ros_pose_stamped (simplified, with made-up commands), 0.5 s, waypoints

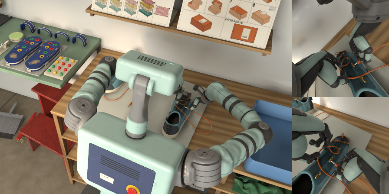R 556 -65 86, -50 41 -76, 86 16 -48, 0, tips 15 31 91, 16 45 92, 6 38 52. L 558 -7 114, -11 -9 -99, -99 -6 12, 5, tips 15 -26 91, 15 -52 91, 6 -36 62. Base. Camera -447 -247 1123, 66 28 -70, 43 -90 5
right_pose: {position: {x: 0.5557, y: -0.0649, z: 0.0863}, orientation: {x: -0.647, y: -0.678, z: 0.026, w: 0.347}}
right_gripper: {position: 0.0000}
right_thumb: {thumb_x: 0.0150, thumb_y: 0.0308, thumb_z: 0.0906}
right_index: {index_x: 0.0157, index_y: 0.0447, index_z: 0.0920}
right_middle: {middle_x: 0.0058, middle_y: 0.0380, middle_z: 0.0525}
left_pose: {position: {x: 0.5578, y: -0.0066, z: 0.1142}, orientation: {x: 0.728, y: -0.682, z: -0.008, w: 0.072}}
left_gripper: {position: 0.0053}
left_thumb: {thumb_x: 0.0149, thumb_y: -0.0263, thumb_z: 0.0908}
left_index: {index_x: 0.0151, index_y: -0.0522, index_z: 0.0914}
left_middle: {middle_x: 0.0056, middle_y: -0.0362, middle_z: 0.0621}
base: {forward: 0.0000, left: 0.0000, turn_left: 0.000}

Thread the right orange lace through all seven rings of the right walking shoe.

right_pose: {position: {x: 0.5576, y: -0.0537, z: 0.0895}, orientation: {x: -0.637, y: -0.685, z: 0.033, w: 0.353}}
right_gripper: {position: 0.0003}
right_thumb: {thumb_x: 0.0171, thumb_y: 0.0461, thumb_z: 0.0814}
right_index: {index_x: 0.0196, index_y: 0.0290, index_z: 0.0801}
right_middle: {middle_x: 0.0057, middle_y: 0.0380, middle_z: 0.0524}
left_pose: {position: {x: 0.5602, y: -0.0151, z: 0.1116}, orientation: {x: 0.728, y: -0.682, z: -0.008, w: 0.072}}
left_gripper: {position: 0.0052}
left_thumb: {thumb_x: 0.0142, thumb_y: -0.0267, thumb_z: 0.0906}
left_index: {index_x: 0.0151, index_y: -0.0520, index_z: 0.0913}
left_middle: {middle_x: 0.0056, middle_y: -0.0362, middle_z: 0.0622}
base: {forward: 0.0000, left: 0.0001, turn_left: 0.000}
